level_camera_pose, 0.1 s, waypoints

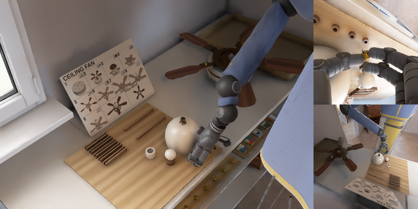R 115 1146 960, -43 90 -3, -25 -16 -96, 3, tips 0 -15 158, 15 14 161, -15 7 158. Base. Camera 1996, -2 66 75, 100 3 0
R529786490457590497475484404003t500500500i500500500m500500500 B500500500

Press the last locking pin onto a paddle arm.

R535784496433574497477475406000t500504498i500494497
